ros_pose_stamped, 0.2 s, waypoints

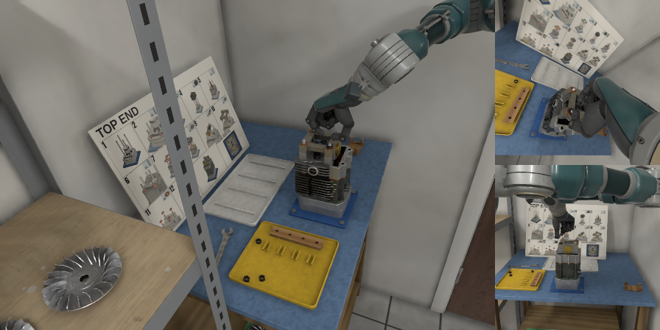R 477 -183 1028, 4 -2 -100, 96 -26 4, 8, tips 18 30 106, 18 64 107, 7 43 74, -10 40 66, -22 39 59. Base. Camera 307 493 1443, 41 -72 -57, -90 -43 -10
pose: {position: {x: 0.4771, y: -0.1831, z: 1.0279}, orientation: {x: 0.795, y: 0.607, z: 0.012, w: 0.019}}
gripper: {position: 0.0084}
thumb: {thumb_x: 0.0178, thumb_y: 0.0300, thumb_z: 0.1063}
index: {index_x: 0.0177, index_y: 0.0638, index_z: 0.1074}
middle: {middle_x: 0.0067, middle_y: 0.0431, middle_z: 0.0741}
ring: {ring_x: -0.0097, ring_y: 0.0402, ring_z: 0.0658}
little: {little_x: -0.0216, little_y: 0.0393, little_z: 0.0590}
base: {forward: 0.0000, left: 0.0000, turn_left: 0.000}

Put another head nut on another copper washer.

pose: {position: {x: 0.4883, y: -0.1545, z: 1.0215}, orientation: {x: 0.759, y: 0.651, z: 0.013, w: 0.018}}
gripper: {position: 0.0050}
thumb: {thumb_x: 0.0178, thumb_y: 0.0310, thumb_z: 0.1063}
index: {index_x: 0.0177, index_y: 0.0628, index_z: 0.1074}
middle: {middle_x: 0.0057, middle_y: 0.0431, middle_z: 0.0741}
ring: {ring_x: -0.0107, ring_y: 0.0402, ring_z: 0.0658}
little: {little_x: -0.0206, little_y: 0.0393, little_z: 0.0600}
base: {forward: 0.0000, left: -0.0002, turn_left: 0.000}
